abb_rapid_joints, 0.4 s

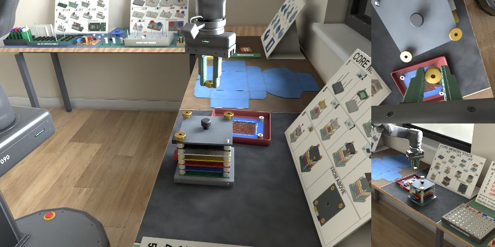R joints -22 48 63 0 69 -56, 645 168 956, -1 0 -100, -98 20 1, 23. Torso joints 453. Base. Camera 789 -516 1241, -26 83 -50, 96 27 -4
MoveAbsJ [-22.0,48.2,63.1,0.4,68.8,-56.5], vmax, fine, tool0;
g_MoveTo 23.3;
Set_torso [453.4];
Set_base [0.0,0.0,0.0];

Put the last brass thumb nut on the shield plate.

MoveAbsJ [-13.3,50.6,55.3,-0.1,74.2,-116.4], vmax, fine, tool0;
g_MoveTo 0.3;
